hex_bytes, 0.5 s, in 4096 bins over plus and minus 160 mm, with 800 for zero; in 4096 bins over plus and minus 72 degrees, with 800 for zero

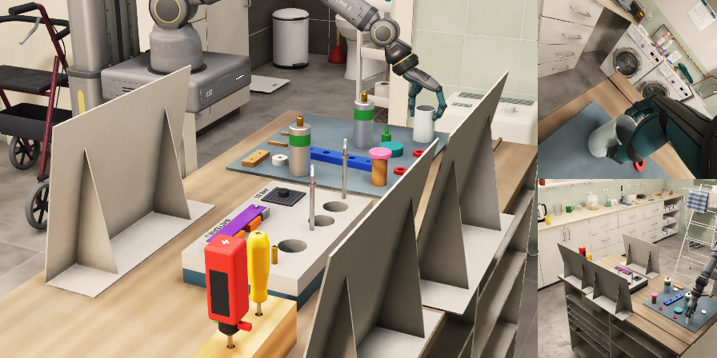R 363 614 1828, 0 100 1, 89 0 -45, 41, tips 13 8 104, 20 62 105, 5 61 105. Base. Camera 689, -1 39 92, 100 1 0

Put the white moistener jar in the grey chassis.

7847FD6798007FF824AD47F97E3806800800800800800800800800800
